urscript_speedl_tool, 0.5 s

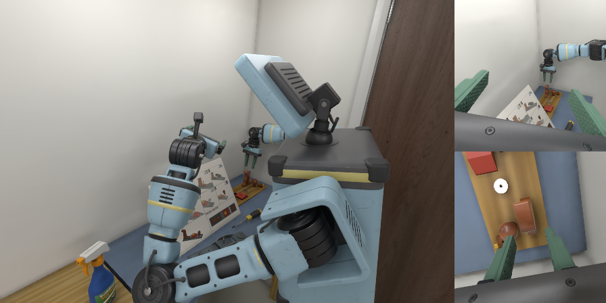R 174 624 1408, -12 99 -13, -77 -1 63, 41. L -53 254 799, 19 7 98, 93 31 -20, 110. Base. Camera 760, 2 36 93, 100 -6 0

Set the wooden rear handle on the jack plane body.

speedl(in_tool([0.014, -0.006, 0.067, 0.00, 0.00, 0.02]), a=5) # right
rq_move(179) # right
speedl(in_tool([0.000, 0.000, 0.000, 0.00, 0.00, 0.00]), a=5) # left
rq_move(0) # left
set_base([0.000, 0.000, 0.000])
